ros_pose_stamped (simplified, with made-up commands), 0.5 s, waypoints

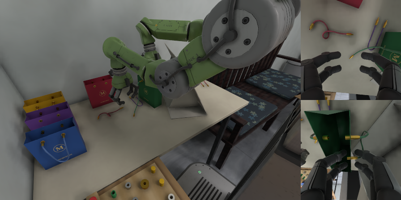R 470 -2 142, -31 1 -95, -4 -100 0, 18, tips 18 -17 146, 18 17 147, -18 17 146, -18 -17 146. L 494 183 90, 1 -7 -100, 6 -100 7, 44, tips 18 30 131, 18 -30 131, -18 -30 131, -18 30 130. Base. Camera -17 477 509, 60 -54 -59, -67 -74 -2
right_pose: {position: {x: 0.4704, y: -0.0019, z: 0.1423}, orientation: {x: -0.987, y: 0.019, z: 0.157, w: 0.003}}
right_gripper: {position: 0.0179}
right_thumb: {thumb_x: 0.0182, thumb_y: -0.0169, thumb_z: 0.1463}
right_index: {index_x: 0.0184, index_y: 0.0170, index_z: 0.1465}
right_middle: {middle_x: -0.0184, middle_y: 0.0174, middle_z: 0.1463}
right_ring: {ring_x: -0.0184, ring_y: -0.0167, ring_z: 0.1460}
left_pose: {position: {x: 0.4942, y: 0.1833, z: 0.0905}, orientation: {x: 0.999, y: 0.028, z: 0.004, w: 0.033}}
left_gripper: {position: 0.0437}
left_thumb: {thumb_x: 0.0182, thumb_y: 0.0298, thumb_z: 0.1310}
left_index: {index_x: 0.0184, index_y: -0.0299, index_z: 0.1309}
left_middle: {middle_x: -0.0184, middle_y: -0.0301, middle_z: 0.1305}
left_ring: {ring_x: -0.0184, ring_y: 0.0297, ring_z: 0.1304}
base: {forward: 0.0000, left: 0.0000, turn_left: 0.000}

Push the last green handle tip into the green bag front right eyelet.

right_pose: {position: {x: 0.4704, y: -0.0023, z: 0.1419}, orientation: {x: -0.987, y: 0.019, z: 0.157, w: 0.003}}
right_gripper: {position: 0.0175}
right_thumb: {thumb_x: 0.0182, thumb_y: -0.0170, thumb_z: 0.1463}
right_index: {index_x: 0.0184, index_y: 0.0179, index_z: 0.1465}
right_middle: {middle_x: -0.0184, middle_y: 0.0175, middle_z: 0.1463}
right_ring: {ring_x: -0.0184, ring_y: -0.0174, ring_z: 0.1460}
left_pose: {position: {x: 0.4761, y: 0.1591, z: 0.0364}, orientation: {x: 0.951, y: -0.309, z: 0.001, w: 0.003}}
left_gripper: {position: 0.0439}
left_index: {index_x: 0.0184, index_y: -0.0301, index_z: 0.1310}
left_middle: {middle_x: -0.0184, middle_y: -0.0304, middle_z: 0.1304}
left_ring: {ring_x: -0.0184, ring_y: 0.0303, ring_z: 0.1309}
base: {forward: -0.0002, left: 0.0000, turn_left: 0.000}
